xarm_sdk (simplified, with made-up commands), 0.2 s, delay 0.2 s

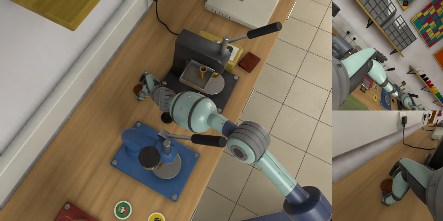R 498 -881 13, 58 -20 -79, -33 -94 0, 38, tips 15 10 114, 15 83 115, 6 44 74, -10 40 66. L 478 104 470, -18 -98 -5, -98 19 -7, 96, tips 15 12 123, 21 -106 124, 4 -106 125, -13 -107 122. Camera 490 -375 991, -8 -37 -93, -98 20 1
right.set_servo_cartesian([498.2, -881.3, 13.2, -179.8, -37.9, -19.6])
right.set_gripper_position(339)
right.move_thumb(14.8, 10.2, 113.6)
right.move_index(14.6, 83.3, 115.1)
right.move_middle(5.7, 43.7, 74.3)
right.move_ring(-9.7, 39.8, 65.6)
left.set_servo_cartesian([478.0, 104.4, 470.1, -127.1, -84.9, -153.7])
left.set_gripper_position(850)
left.move_thumb(15.0, 12.0, 123.1)
left.move_index(21.1, -105.6, 124.2)
left.move_middle(4.0, -106.2, 125.3)
left.move_ring(-12.6, -106.9, 121.5)

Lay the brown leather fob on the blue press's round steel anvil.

right.set_servo_cartesian([498.5, -881.0, 4.5, -179.8, -37.9, -19.5])
right.set_gripper_position(340)
right.move_thumb(14.7, 10.2, 113.6)
right.move_index(15.3, 83.3, 114.5)
right.move_middle(5.7, 43.7, 74.2)
right.move_ring(-9.7, 39.8, 65.5)
left.set_servo_cartesian([477.9, 104.7, 470.1, -126.4, -84.9, -154.4])
